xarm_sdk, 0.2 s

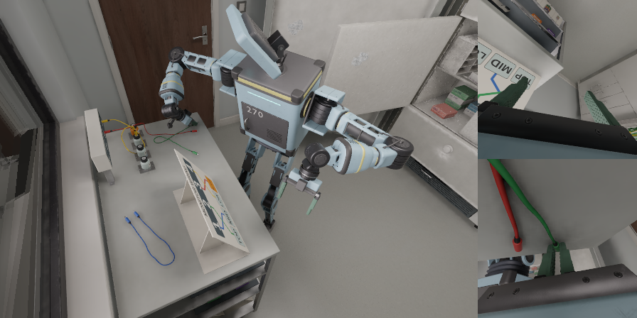R 144 -421 16, -65 16 -75, -24 -97 0, 10. L 441 340 199, 42 -1 -91, 1 100 -1, 110. Base. Camera 1050 454 1031, -59 -36 -73, -56 83 5
right.set_servo_cartesian([144.3, -421.1, 15.6, -179.9, 41.8, -14.0])
right.set_gripper_position(79)
left.set_servo_cartesian([440.8, 340.2, 198.7, -179.6, 24.8, 179.9])
left.set_gripper_position(850)
base.move(0.0, 0.0, 0.0)

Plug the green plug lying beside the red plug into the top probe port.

right.set_servo_cartesian([143.5, -423.1, 14.6, -180.3, 41.5, -14.2])
right.set_gripper_position(0)
left.set_servo_cartesian([440.7, 339.3, 199.3, -179.6, 24.9, 179.8])
base.move(0.0, -0.1, 0.0)
